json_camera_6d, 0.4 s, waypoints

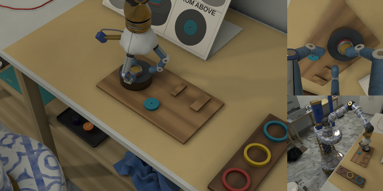R -11 -61 1121, 1 68 73, 52 -63 58, 47, tips 0 -32 133, 27 16 133, -27 16 133. Base. Camera 840, -2 -68 -73
{"arm": {"position": [-0.011, -0.061, 1.121], "rotation": [-0.854, -0.374, 0.361, 0.520, -0.630, 0.577], "gripper": 0.047, "thumb": [0.000, -0.032, 0.133], "index": [0.027, 0.016, 0.133], "middle": [-0.027, 0.016, 0.133]}, "base": [0.000, 0.000, 0.000]}

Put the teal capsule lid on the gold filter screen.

{"arm": {"position": [0.017, 0.005, 1.088], "rotation": [-0.995, -0.060, 0.077, 0.097, -0.730, 0.676], "gripper": 0.048, "thumb": [0.000, -0.033, 0.133], "index": [0.027, 0.016, 0.133], "middle": [-0.028, 0.016, 0.133]}, "base": [0.000, 0.000, 0.000]}
